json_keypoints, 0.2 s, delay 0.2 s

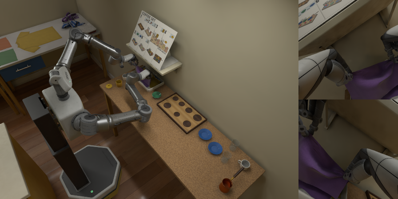R 771 58 119, 51 7 -86, 86 0 51, 0, tips 17 40 135, 18 54 135, 7 48 68, -12 47 61. L 757 223 170, 51 -9 -86, -86 4 -51, 0, tips 17 -41 133, 19 -57 134, 7 -49 68, -11 -47 60. Base. Camera -72 -1060 1360, 40 54 -74, 79 -61 -1
{"right": {"points": [710.0, 49.6, 222.3, 762.7, 57.8, 114.4, 779.9, 57.7, 124.6], "thumb": [16.7, 39.9, 135.3], "index": [18.3, 54.2, 135.3], "middle": [6.9, 48.3, 68.0], "ring": [-11.6, 46.6, 60.6]}, "left": {"points": [696.3, 234.1, 273.0, 748.4, 223.6, 164.9, 765.6, 222.8, 175.1], "thumb": [17.1, -41.4, 133.0], "index": [18.8, -56.7, 134.0], "middle": [7.3, -48.6, 67.8], "ring": [-10.8, -46.5, 60.5]}, "base": [0.0, 0.0, 0.000]}

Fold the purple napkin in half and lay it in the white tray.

{"right": {"points": [707.0, 49.7, 225.4, 759.6, 57.8, 117.4, 776.8, 57.7, 127.6], "thumb": [18.6, 59.4, 128.8], "index": [20.9, 38.2, 129.1], "middle": [6.9, 47.9, 68.5], "ring": [-11.1, 46.1, 60.8]}, "left": {"points": [691.1, 233.5, 275.0, 742.9, 223.1, 166.8, 760.1, 222.3, 177.0], "thumb": [18.0, -52.4, 129.3], "index": [20.1, -46.8, 129.8], "middle": [7.3, -48.5, 68.2], "ring": [-10.8, -46.2, 61.0]}, "base": [0.0, 0.2, 0.000]}
